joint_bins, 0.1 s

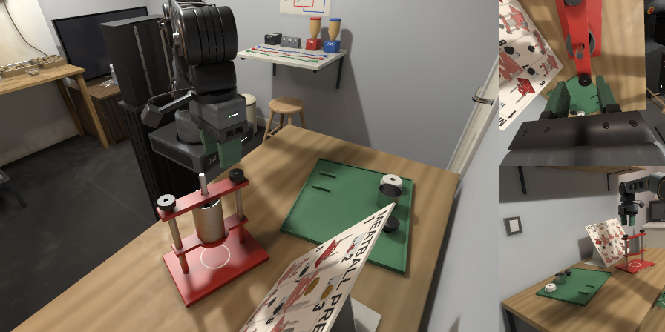R joints 35 34 57 0 89 -110, 504 -311 277, 1 0 -100, -97 26 -1, 45. Torso joints 476. Base. Camera 811 -605 545, -52 62 -58, 78 62 -4

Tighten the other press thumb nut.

131 132 120 128 132 111 122 128 128 128 128
